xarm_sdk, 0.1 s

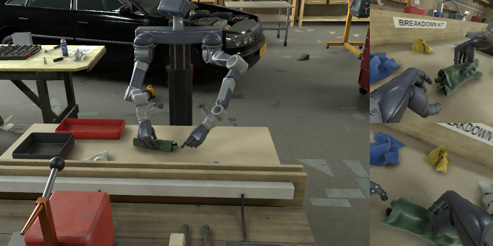R 660 -86 858, -23 32 -92, 96 -10 -28, 10, tips 18 23 125, 21 49 125, 4 48 126, -13 50 121, -27 49 109. L 631 67 854, -19 -64 -74, -96 28 0, 36, tips 15 -12 124, 15 -82 125, 6 -43 74, -10 -40 66, -21 -39 60. Base. Camera 2276 159 1744, -90 -5 -43, -5 100 -1
right.set_servo_cartesian([660.1, -86.0, 858.1, -163.3, -16.4, 79.2])
right.set_gripper_position(89)
right.move_thumb(17.7, 23.3, 125.3)
right.move_index(21.0, 49.0, 125.2)
right.move_middle(3.7, 47.8, 125.6)
right.move_ring(-12.6, 49.9, 121.3)
right.move_little(-27.5, 49.4, 109.3)
left.set_servo_cartesian([631.1, 66.8, 853.6, 179.9, -42.1, -106.3])
left.set_gripper_position(316)
left.move_thumb(14.9, -11.8, 124.1)
left.move_index(14.9, -81.7, 125.0)
left.move_middle(6.2, -43.3, 74.4)
left.move_ring(-10.2, -40.3, 66.0)
left.move_little(-21.4, -39.1, 59.8)
base.move(0.0, 0.0, 0.0)

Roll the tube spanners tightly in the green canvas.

right.set_servo_cartesian([660.3, -86.6, 856.3, -163.5, -16.3, 79.1])
right.set_gripper_position(3)
right.move_thumb(15.6, 37.5, 122.6)
right.move_index(20.0, 42.3, 122.9)
right.move_middle(4.4, 43.9, 124.1)
right.move_ring(-12.4, 49.0, 120.9)
right.move_little(-27.3, 49.8, 109.0)
left.set_servo_cartesian([630.9, 64.3, 853.8, 179.9, -42.1, -106.3])
left.set_gripper_position(315)
left.move_thumb(15.0, -11.6, 124.1)
left.move_index(14.9, -81.9, 125.0)
left.move_middle(6.2, -43.2, 74.4)
left.move_ring(-10.3, -40.3, 66.6)
left.move_little(-20.5, -38.7, 59.9)
